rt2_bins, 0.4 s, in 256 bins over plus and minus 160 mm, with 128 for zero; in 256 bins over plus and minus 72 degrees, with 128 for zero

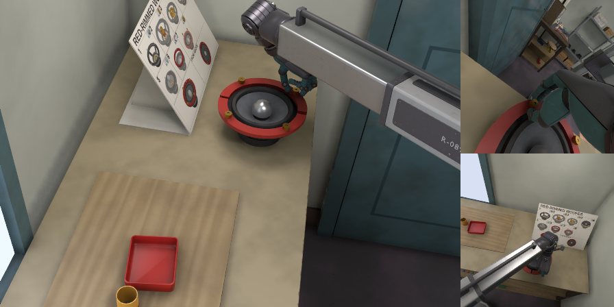R 611 -405 116, -1 -1 -100, -97 -23 1, 24, tips 15 28 122, 24 67 123, 7 67 123, -8 31 78, -18 32 70. Base. Camera 366 818 1059, 23 -68 -70, -92 -37 7

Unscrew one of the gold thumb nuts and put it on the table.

0 128 128 128 128 128 128 224 128 131 128 128 124 128 128 123 128 128 128 128 128 128 128 128 128 128
